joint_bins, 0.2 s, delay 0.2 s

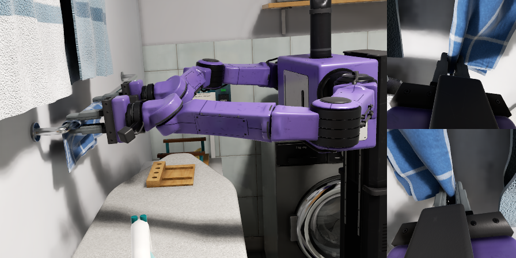R joints 98 -5 84 65 -136 -98 31, 703 70 417, 97 -21 -9, 9 -1 100, 18. L joints 89 61 94 92 -160 -23 -9, 743 291 417, 98 -21 -4, -4 1 -100, 18. Torso joints 734. Base. Camera 614 1266 612, -13 -96 -23, -99 15 -7

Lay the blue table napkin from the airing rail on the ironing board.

128 128 128 129 129 126 129 37 128 129 128 129 128 127 128 36 128 128 128 128
